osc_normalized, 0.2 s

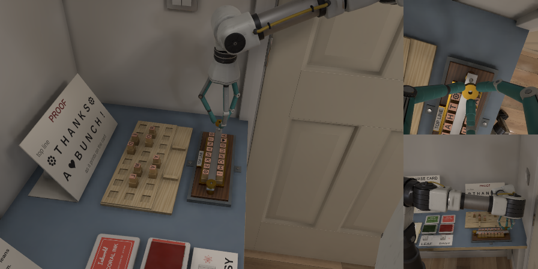R 463 -461 84, -2 0 -100, -99 -15 2, 19, tips 0 -16 198, 13 8 199, -14 8 199. Base. Camera 138 265 691, 36 -68 -64, -86 -50 5

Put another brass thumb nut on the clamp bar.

[-0.002, 0.003, -0.009, 0.005, 0.000, 0.017, 0.95, 0.000, 0.000, 0.000, 0.000, 0.000, 0.000, 0.000, 0.000, 0.000, 0.000, 0.000, 0.000]
